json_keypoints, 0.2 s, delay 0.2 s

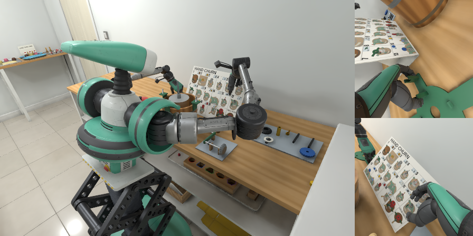R 625 -172 222, 0 17 -99, 90 43 7, 36, tips 15 21 124, 24 72 125, 6 73 125, -10 40 66, -21 40 59. L 688 300 39, 26 19 -95, 1 98 20, 60, tips 16 -11 124, 23 -87 125, 6 -86 125, -10 -40 59, -21 -39 54. Base. Camera -267 -662 669, 60 61 -52, 68 -73 -9
{"right": {"points": [625.2, -192.4, 339.8, 600.1, -184.0, 219.4, 650.4, -159.8, 223.6], "thumb": [14.7, 21.2, 124.1], "index": [23.9, 71.8, 125.3], "middle": [5.7, 72.5, 125.2], "ring": [-9.9, 40.3, 65.7], "little": [-21.2, 39.6, 59.1]}, "left": {"points": [656.2, 276.9, 152.7, 688.1, 339.4, 47.3, 687.1, 260.6, 31.0], "thumb": [15.7, -10.9, 124.3], "index": [23.3, -86.8, 125.3], "middle": [6.3, -85.8, 124.9], "ring": [-9.6, -39.8, 59.4], "little": [-21.1, -39.3, 53.9]}, "base": [0.0, 0.0, 0.000]}

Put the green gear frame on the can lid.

{"right": {"points": [625.3, -192.4, 339.7, 600.1, -184.1, 219.3, 650.5, -159.8, 223.5], "thumb": [14.6, 21.3, 124.1], "index": [23.9, 71.9, 125.2], "middle": [5.7, 72.0, 125.1], "little": [-21.8, 39.7, 59.1]}, "left": {"points": [649.9, 276.2, 187.7, 683.8, 330.7, 81.1, 680.6, 266.8, 67.6], "thumb": [17.3, -44.7, 116.7], "index": [22.2, -69.3, 123.7], "middle": [6.1, -67.2, 121.1], "ring": [-9.6, -41.5, 56.1], "little": [-20.9, -39.8, 52.3]}, "base": [0.0, 0.1, 0.000]}
